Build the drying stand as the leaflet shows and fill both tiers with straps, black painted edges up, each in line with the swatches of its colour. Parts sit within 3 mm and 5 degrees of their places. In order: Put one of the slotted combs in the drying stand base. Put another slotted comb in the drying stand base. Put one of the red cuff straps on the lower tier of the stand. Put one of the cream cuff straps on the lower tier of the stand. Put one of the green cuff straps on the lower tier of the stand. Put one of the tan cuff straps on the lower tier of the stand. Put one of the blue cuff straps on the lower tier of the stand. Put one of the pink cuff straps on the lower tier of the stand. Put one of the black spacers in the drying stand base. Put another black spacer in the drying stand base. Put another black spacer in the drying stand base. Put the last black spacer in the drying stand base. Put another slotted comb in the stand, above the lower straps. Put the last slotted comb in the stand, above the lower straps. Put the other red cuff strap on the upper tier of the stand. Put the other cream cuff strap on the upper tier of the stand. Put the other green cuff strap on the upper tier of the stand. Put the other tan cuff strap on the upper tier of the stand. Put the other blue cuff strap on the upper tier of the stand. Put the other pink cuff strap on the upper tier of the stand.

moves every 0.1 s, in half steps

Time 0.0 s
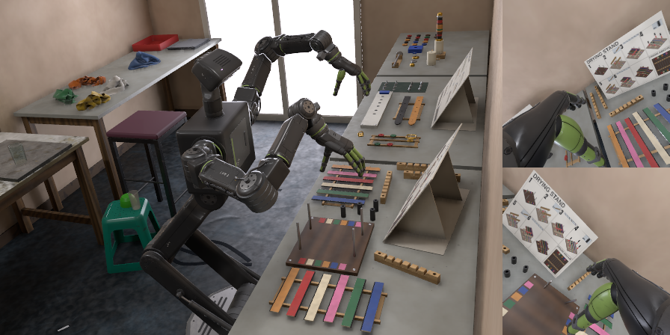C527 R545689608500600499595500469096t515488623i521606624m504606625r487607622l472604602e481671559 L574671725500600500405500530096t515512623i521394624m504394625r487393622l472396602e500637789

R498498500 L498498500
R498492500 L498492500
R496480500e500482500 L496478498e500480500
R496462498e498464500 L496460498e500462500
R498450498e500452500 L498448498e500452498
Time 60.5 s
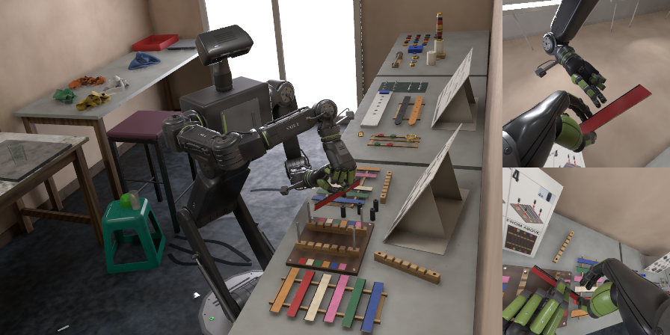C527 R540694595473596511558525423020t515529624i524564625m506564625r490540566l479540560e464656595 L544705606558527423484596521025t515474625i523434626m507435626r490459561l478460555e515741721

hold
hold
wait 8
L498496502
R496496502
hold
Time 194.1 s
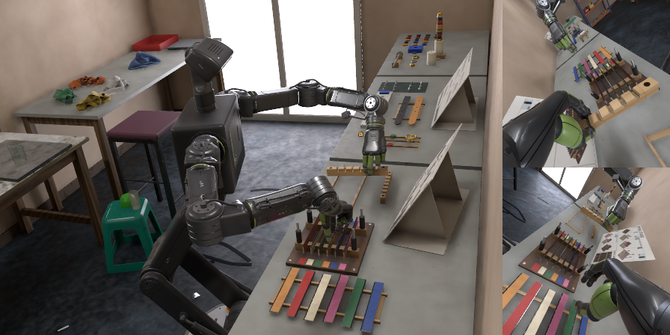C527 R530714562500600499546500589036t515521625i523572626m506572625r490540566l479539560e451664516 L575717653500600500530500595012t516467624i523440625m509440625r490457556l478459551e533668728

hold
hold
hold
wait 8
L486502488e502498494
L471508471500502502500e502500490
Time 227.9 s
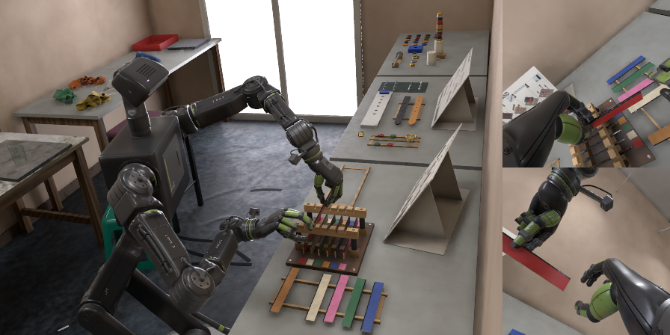C527 R511709558583545466541411483036t515521624i524572626m507572625r490540566l478539559e436705507 L530708597485599507409484537000t515461624i524446626m507446625r490457556l478459551e487640671

R501540482515500534500 L471548595493500482500
R503542484513500534500 L471550595493500482500
R503542482513502534500 L471548589493500482500e483518594
R503542482515502534500 L471546583493500484500e479522585
R505542484515500534500 L476536567494500486500
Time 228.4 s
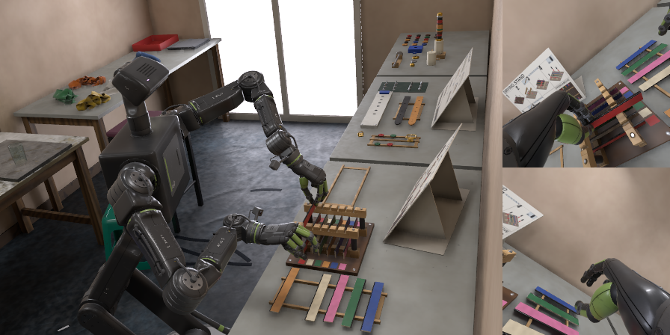C527 R512723553563573473567431472036t515521624i524572626m507572625r490540566l478539559e433702504 L523721621502600500407502538000t515461624i524446626m507446625r490457556l478459551e483644698

R505540484515500536500 L482526549496500490500
R505540484515502536500e504482490 L491512526
R507542482515502534500
R507544482515500534500 L498498500
R505544482515500534500
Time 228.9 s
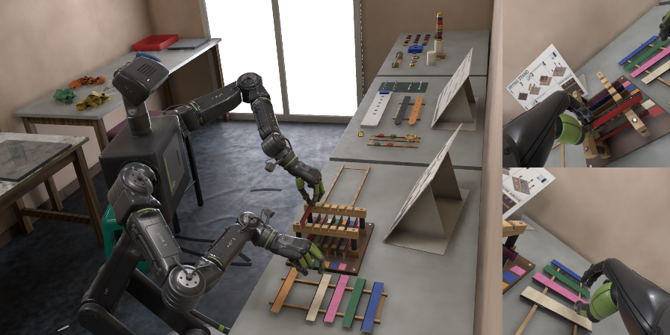C527 R513736549536592484585461464036t515521624i524572626m507572625r490540566l478539559e433699501 L521724625505600498407505538000t515461624i524446626m507446625r490457556l478459551e480647705

R505544482515500534500
R507544484515500534500
R507542484513500534500
R504540486513500532500
R502532488511502524500
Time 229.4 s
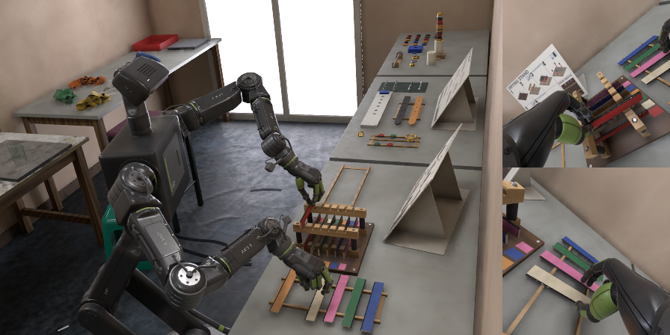C527 R514748545505600497592494461036t515521624i524572626m507572625r490540566l478539559e434697501 L521724625505600499407505538000t515461624i524446626m507446625r490457556l478459551e480647705

R502522492507502516500
R500510496504500508500
hold
hold
hold
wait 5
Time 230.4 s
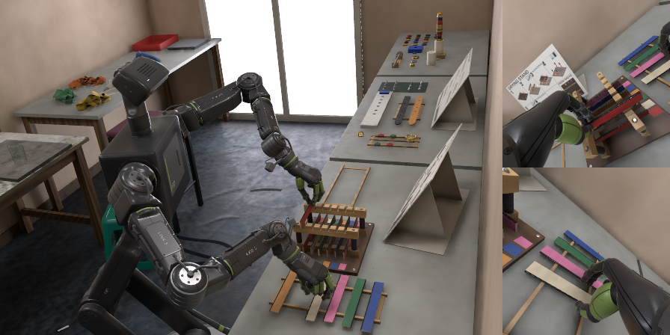C527 R514750544500600499592500460036t515521624i524572626m507572625r490540566l478539559e435697502 L521724625505600499407505538000t515461624i524446626m507446625r490457556l478459551e480647705

R498514502500496500500e502498500 L498506502496498498500
R498528500500492500500 L496514502492498496500
R498528498 L496518502492498498500
R498522500t500505501i500493500m500495500 L498516502
R498512502t500510501 L498518500
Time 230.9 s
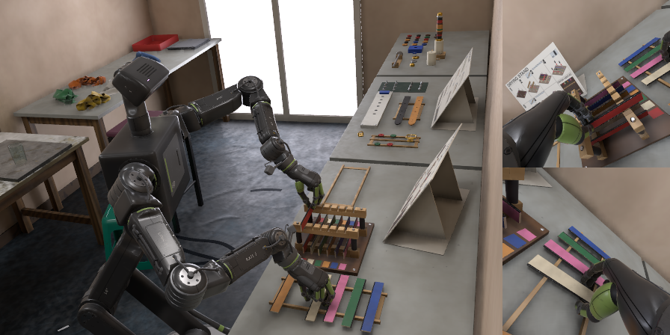C527 R514756544499600499593500464033t515522624i524570626m507571625r490540566l478539559e434698502 L521728625506600494407508536000t515461624i524446626m507446625r490457556l478459551e480651707

Rt500510500i500493500m500495500 L498516500
Rt500501500i500498500m500495500 L498510500
Rt500503499i499496499m500499500
Rt500507498i499495498m499498499r500500499l501501499
Ri499496499r500500497l501501498
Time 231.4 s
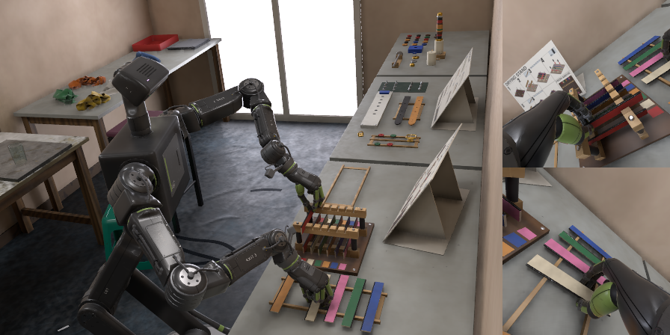C527 R514757544500600499593500463025t515526625i524566626m506567626r490540566l478539559e434698502 L521730625507600494407508536000t515460624i524446626m507446625r490457556l478459551e481653706

Rl501500497
Rr500500497l500500498
Lt502489496m499504498
Rt501506499i500495499r500501498l500501498
hold
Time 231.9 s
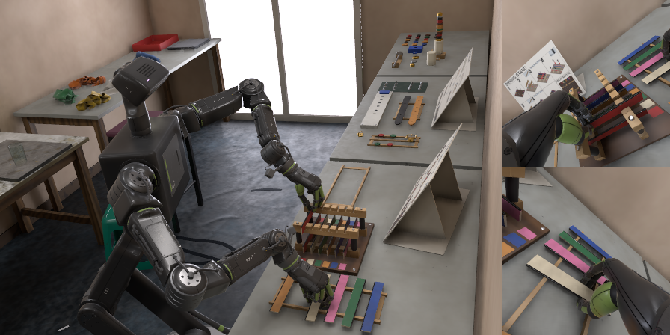C527 R514757544500600499593500463025t515527625i524566626m506567625r490541561l478540555e434698502 L521730625506600494407508536000t515460624i524446626m506446625r490457556l478459551e481653706

L498500502
R498494500 Lt502492498i499505498m500503499
R498478500 Lt501497499i500502499m500501499
R500460504 L498498502t500501500i500499500m500499500
R507440518500500502500 L498496502t500503500i500497500m500497500
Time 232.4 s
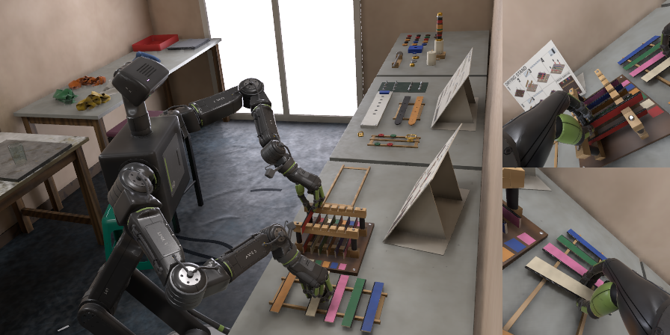C527 R514751544499600499593500463025t515527625i524566626m506567625r490541561l479540555e435697501 L521730625506600494407508536002t515462624i524445626m506444625r490457556l478459551e481653706

R513428534502500508500 Lt500503500i500496500m500496500
R520422553504500512500 L500492502i500497500
R524424565506500514500e567476540 L500484502i500497500m500499500r500502502l500501501
R526426569506500514500e571472548 L498476500t500501500r500502506l501502505
R524426569506500514500e568470552 L496468500t500506500i499494500m500495500r500500505l501501504
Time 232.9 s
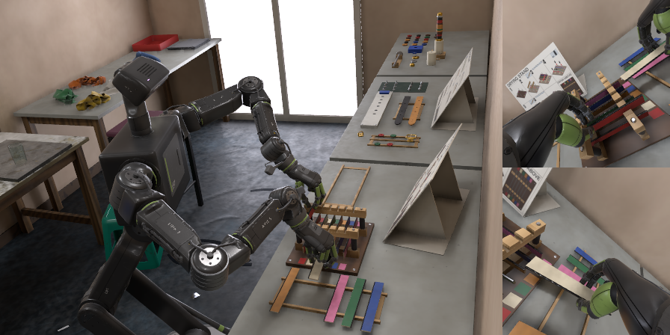C527 R520732560488599504592512463025t515527625i524566626m506567625r490541561l479540555e449691510 L521726625506600494407508536009t515465624i524441626m506441625r490459560l478460554e480651707

R524426569506500514500 L496464498498500496500m500494500r500500503l501502504
R524426567506500514500 L498462494496500490500r500500502l500501504e496486502
R526426569506500514500 L496468488493500480500r500500502e498496504
R526428567506502514500 L497476484491500472500t500501500r500500502l500499503
R524430565506502514500 L497480482489500468500r500500502
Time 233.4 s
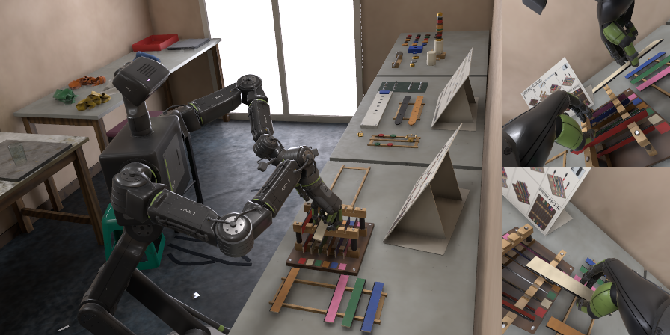C527 R526713578475596509589527463025t515527625i524566626m506567625r490541561l479540555e465682527 L521718622523597489410525535020t515470624i523436626m506436625r490459564l478461559e479649708

R522434561506500512500 L497478480487500468500r500500502
R516446549504500510500 L497478478485500468500
R511462534502500506500e521462541 L497478478487502468500r500501501
R503480516e509474516 L497480478487502468500r500501501
R500492502 L497480476487500466500
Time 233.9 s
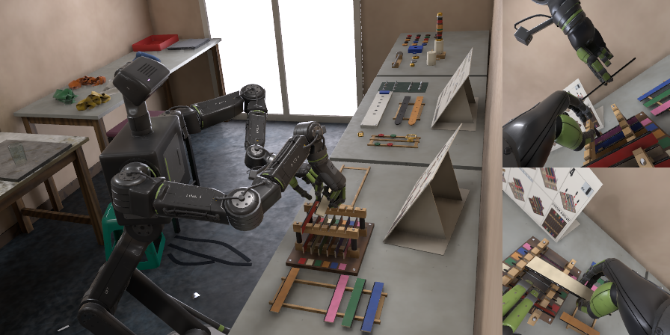C527 R530703588468594511587534464025t515527625i524566626m506567625r490541561l479540555e472672540 L522713616550583477422555531020t515471624i523436626m506435625r490460566l478461559e481658707

L497480476487500466500e511534480
R498498498e500502502 L497480476487500468500e511530478
Re500498502 L497482478487500468500e511534476
L499480478487500466500e509534476
L499484478487500466500e509534476
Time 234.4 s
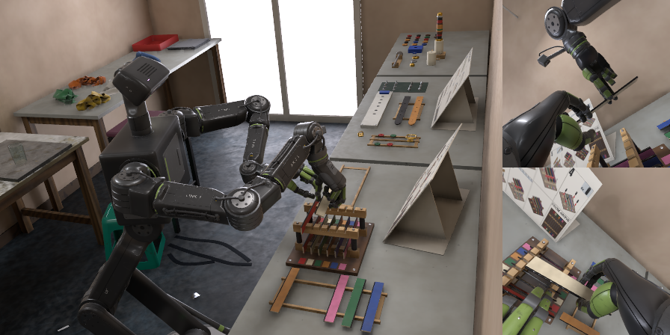C527 R530703588468594511587534464025t515527625i524566626m506567625r490541561l479540555e472671539 L523707610573561469444579523020t515471624i523436626m506435625r490460566l478461559e483667702

L499480478487500468500e507534470
L499482478487500468500e507532470
L499484480489500470500e507526470
L499488484491500476500
L498488488493500484500
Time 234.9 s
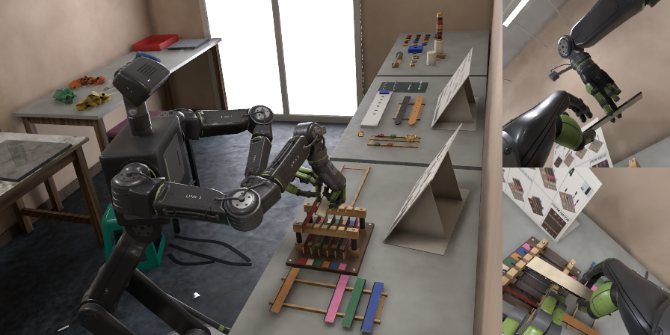C527 R530703588468594511587534464025t515527625i524566626m506567625r490541561l479540555e472672539 L524702604586537464466593514020t515471624i523436626m506435625r490460566l478461559e485675695

L498492494496500492500
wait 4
R498498498 L498498498
hold
R496498498
hold
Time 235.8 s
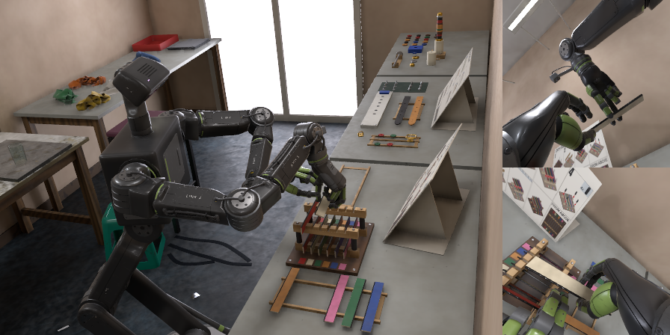C527 R530703588468594511587533464025t515527625i524566626m506567625r490541561l479540555e472672539 L524702604586535464468594514020t515471624i523436626m506435625r490460566l478461559e485676693

hold
hold
L506502492498494500500
L514508484496490502500t500496500i500506499m500504500
L521510481496492502500
L522510485t500496500i500505500m500504500
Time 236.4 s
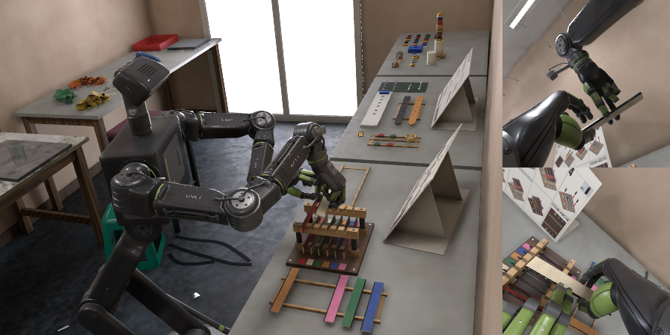C527 R530703588468594511587534464025t515527625i524566626m506567625r490541561l479540555e472672539 L527703601588535467467594510014t515468624i523440625m506438625r490460566l478461559e486679689

L514504492t500496500i500504500m500504500
Lt500496500i500504500m500504500
L498498502t500496500i500505500m500504500
Lt500496500i500504500m500505500
Lt500496500i500505500m500504500
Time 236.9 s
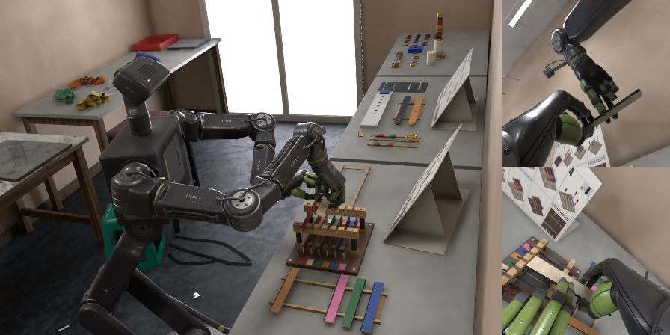C527 R530703588468594511587533464025t515527625i524566626m506567625r490541561l479540555e472672539 L529704600588535467467594510003t515463624i524446626m506444625r490460566l478461559e486679688

Lt500501500i500500499m500505500
Lt500497499i500502499m500501499
Rt501505499i499496499 Lt501491497i499503498m500501498r500500498l500500499
R498496500t500502500i500499500m500499500 Lt501487496i499506499m500502498r500500497l501500497
R498494500t500499500i500501500m500501500e502488500 Li498506498m500504498
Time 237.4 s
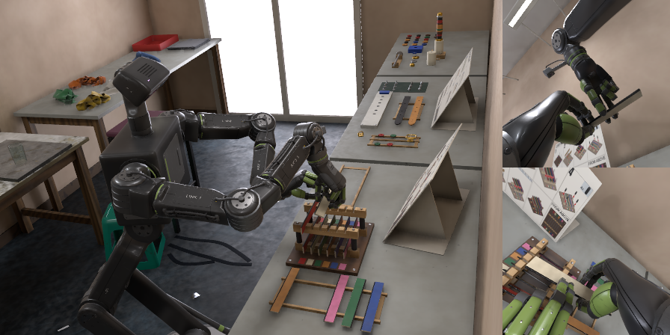C527 R530703588468594511587534464025t515526625i524566626m506567625r490541561l479540555e472672539 L529704600588535467467594510000t515461624i524446626m506446625r490460564l479460558e486679688

Rt500497500i500503500m500503500 Lr500500497l501499497
R500492498t500495500i500505500m500505500 Li498507497m500505498r500500497
R504478492i500506500m500506500r500500502l500500502e502480500 Lr500500497l500500498
R505462480i500504500m500502500e502466494 Li499506498r500500497l500500498
R492464450t500499499i499501499r500500502 L498500504504500506500e502488504
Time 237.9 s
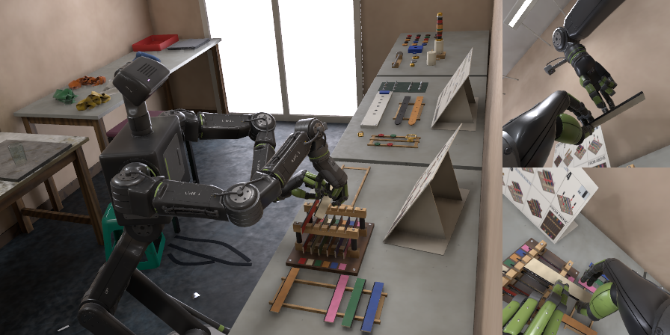C527 R531698586469594511587533464036t515521625i524573626m506573626r490541562l478540556e472667538 L529704601588535467467594510000t515461624i523447625m507446625r491460560l479460554e486679688

R477478419r500500502l500500502 L498504510508500514500r500499497l500499498e502480512
R475502403500500498500r500500502 L496506514509502522500
R483526405498500494500r500500502 L495512516511502528500
R497554420496500490500t500501500l500499501 L497512520513502530500r499499499l500499498
R508572436494500488500r500499501 L499514524515502532500e495466530
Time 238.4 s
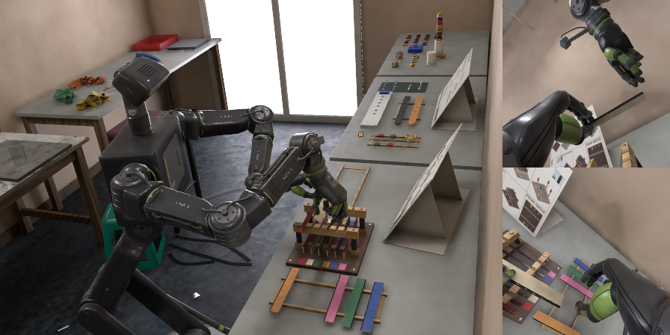C527 R528702563473596510589529464036t515521624i523572625m506572625r490541565l478540558e463671519 L529708604578555471448583518000t515461624i524447625m507446625r490459557l478459552e485674694

R514584446494500488500l501499501 L499514524515502534500e495462526
R516586450494500486500 L497516524515502532500r500498499e495460526
R514588450495502484500e467554477 L497516524513502532500
R514588450495502484500e467552481 L499514522513502532500
R516588450495500484500e469542483 L499514520515502532500
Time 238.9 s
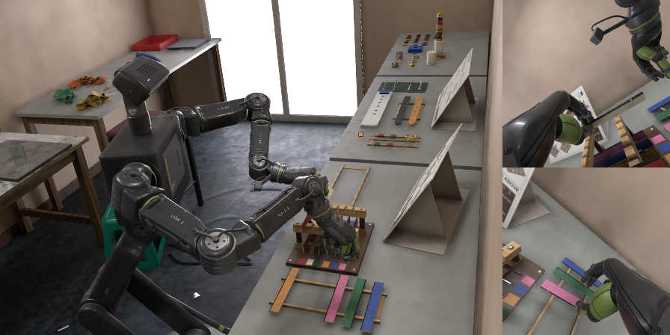C527 R532726549485599505591516462035t515522624i523572625m506572625r490540566l479539559e454683512 L528714611556580478426561529000t515461624i524447626m507446625r490457556l478458551e484664701

R516588450495500484500 L499514522515502532500
R516586452497500484500 L499516522515502534500
R513578454496502486500 L499516522515500534500
R511562464496502488500 L499516522515500532500
R507544476496500492500 L499516522513502532500
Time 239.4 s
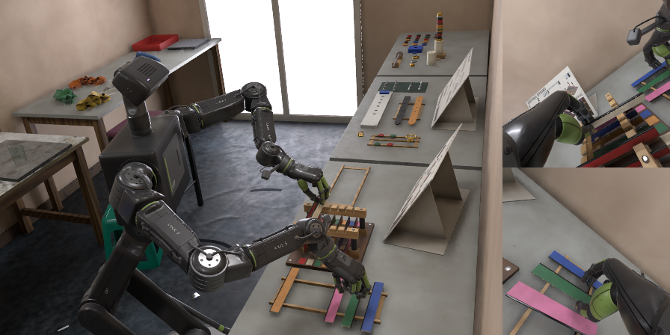C527 R537748536498600501592503462035t515522624i523572625m506572625r490540566l479539559e448693509 L527719617529595490412531536000t515461624i524447626m507446625r490457556l478458551e482655703

R502520488 L499516522513502532500e498466494
R500504496 L499516522513502528500e500470488
L499512516509502522500e500478490
R498496502500502498500 L498506510505500516500
L498502506504500510500
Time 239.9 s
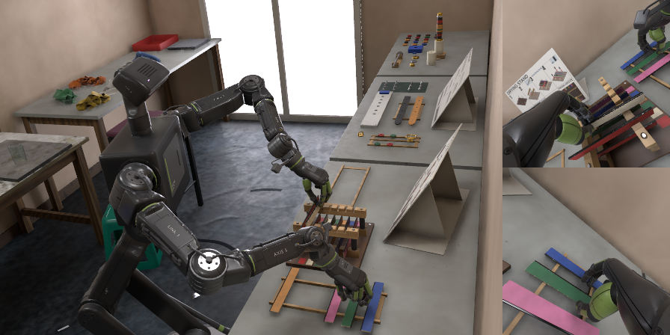C527 R538751534499600500592501462035t515522624i523572625m506572625r490540566l479539559e447694509 L527724622506600498408506539000t515461624i524447626m507446625r490457556l478458551e482648702

Lt502489496i499505498
hold
hold
hold
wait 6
R500496502
